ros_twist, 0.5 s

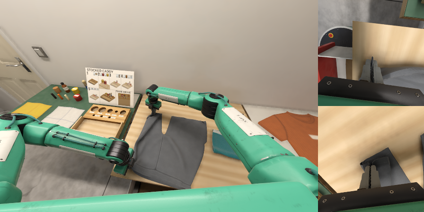R 689 2 186, 0 0 -100, -52 -85 0, 2. L 316 148 177, 0 -1 -100, 96 -29 1, 4. Base. Camera 137 -4 820, 70 -4 -71, -6 -100 0

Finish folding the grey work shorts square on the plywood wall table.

right_twist: {linear: {x: 0.029, y: 0.050, z: 0.093}, angular: {x: 0.00, y: 0.00, z: 0.32}}
right_gripper: {position: 0.003}
left_twist: {linear: {x: 0.000, y: 0.000, z: 0.000}, angular: {x: 0.00, y: 0.00, z: 0.00}}
left_gripper: {position: 0.004}
cmd_vel: {linear: {x: 0.000, y: 0.000}, angular: {z: 0.000}}
